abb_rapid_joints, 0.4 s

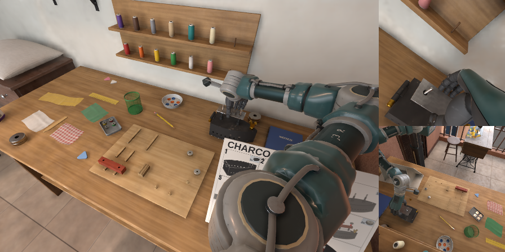R joints 92 115 -106 99 47 -68 84, 245 -694 145, -1 -2 -100, 5 -100 2, 48, tips 15 15 124, 21 77 126, 4 78 125, -12 77 121, -28 73 109. Torso joints 732. Base. Head -60 45. Camera 91 -77 657, 36 -61 -71, -86 -51 0
MoveAbsJ [91.6,115.1,-106.5,99.4,47.0,-67.9,84.4], vmax, fine, tool0;
g_MoveTo 48.0;
Set_thumb [15.2,14.6,124.3];
Set_index [21.3,77.3,125.6];
Set_middle [4.0,77.8,125.5];
Set_ring [-12.4,77.4,121.5];
Set_little [-27.6,73.5,109.0];
Set_torso [732.3];
Set_base [0.0,0.0,0.0];
Set_head [-59.5,44.6];

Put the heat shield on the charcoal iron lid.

MoveAbsJ [91.5,114.8,-107.1,99.2,46.8,-67.4,85.0], vmax, fine, tool0;
g_MoveTo 33.6;
Set_thumb [15.1,23.3,123.6];
Set_index [21.2,71.8,125.1];
Set_middle [4.0,74.4,124.9];
Set_ring [-12.3,76.6,121.8];
Set_little [-27.5,73.4,109.0];
Set_base [0.0,0.1,0.0];
